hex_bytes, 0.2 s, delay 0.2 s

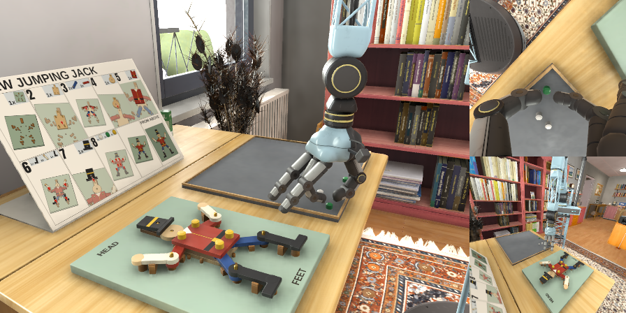R 209 392 758, -3 100 -1, -96 -3 -29, 18, tips 0 -22 158, 30 124 157, 0 20 160, -30 124 157. Base. Camera 421, 0 35 94, 100 1 0

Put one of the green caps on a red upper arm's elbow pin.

80080280A800800800E17800800800800800800800800800800800800800800800
